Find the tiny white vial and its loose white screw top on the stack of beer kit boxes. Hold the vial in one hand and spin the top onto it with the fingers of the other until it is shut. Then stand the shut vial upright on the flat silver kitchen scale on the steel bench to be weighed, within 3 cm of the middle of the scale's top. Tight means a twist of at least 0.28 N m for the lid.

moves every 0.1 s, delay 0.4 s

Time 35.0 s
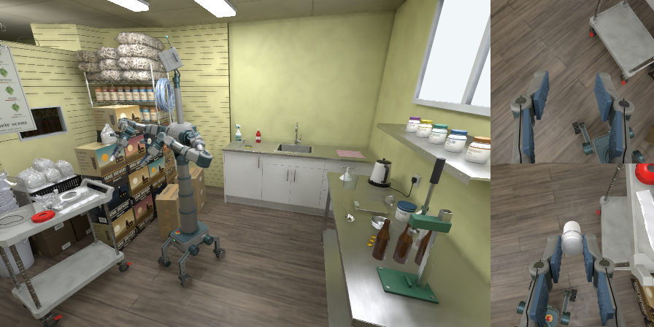C520 R267622632473572436407499538022e234581732 L344622587441571461445500584049e447613590

B471524563
B473522557
B475520551
B479517545
B483515538
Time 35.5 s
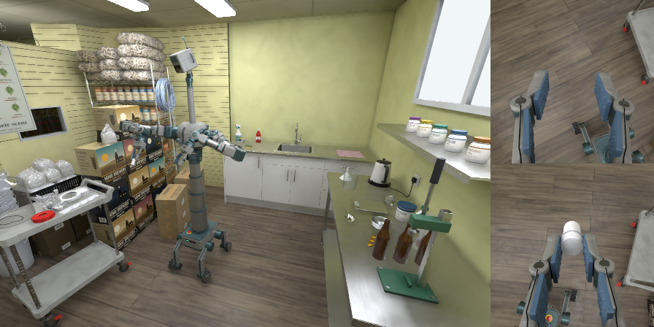C520 R312622616491572431401499512022e254581704 L398622593453571447425500566049e496613622

B486512531
B488509524
B492507517
B496504510
B500502504
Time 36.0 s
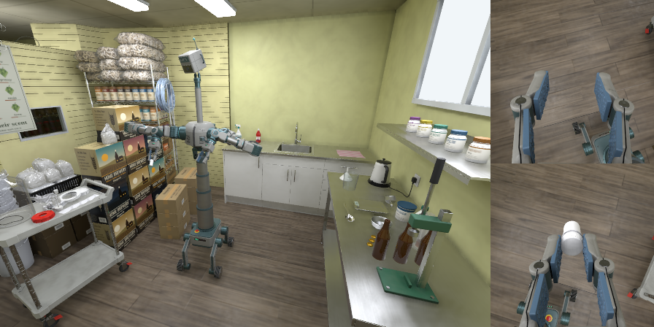C520 R341622612502572431400499496022e269582690 L429622603462571440415500553049e521613647

B503503504
B507507508
B511511514
B514516519
B518520524
